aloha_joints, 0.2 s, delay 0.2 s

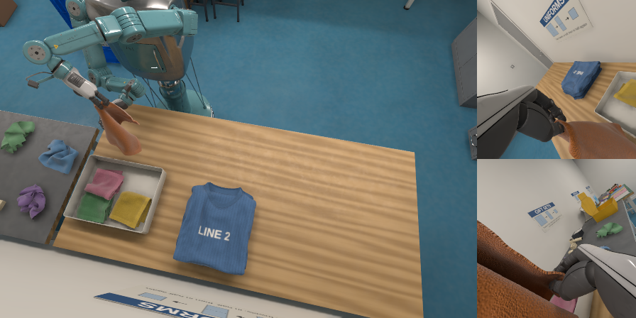R joints 41 0 -66 101 -57 -99 155, 546 -12 1006, 96 25 -10, 25 -97 0, 0, tips 13 45 122, 20 53 124, 4 54 124. L joints 137 -16 -126 38 111 -115 108, 547 60 1202, -3 6 -100, -27 -96 -5, 0, tips 11 -42 123, 23 -53 125, 3 -57 125. Torso joints 278. Base. Camera 956 658 1982, -36 -8 -93, -20 98 -1
[2.395, -0.284, -2.192, 0.666, 1.933, -2.011, 1.888, 0.00, 0.011, -0.042, 0.123, 0.023, -0.053, 0.125, 0.003, -0.057, 0.125, 0.720, -0.004, -1.144, 1.755, -0.988, -1.721, 2.703, 0.00, 0.013, 0.045, 0.122, 0.020, 0.053, 0.124, 0.004, 0.054, 0.124, 0.278, 0.000, 0.000, 0.000]

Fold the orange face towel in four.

[2.395, -0.284, -2.192, 0.665, 1.933, -2.012, 1.888, 0.00, 0.019, -0.070, 0.109, 0.019, -0.035, 0.116, 0.005, -0.046, 0.119, 0.720, -0.003, -1.144, 1.754, -0.989, -1.722, 2.703, 0.00, 0.018, 0.069, 0.110, 0.020, 0.036, 0.116, 0.005, 0.045, 0.120, 0.278, 0.000, 0.000, 0.000]
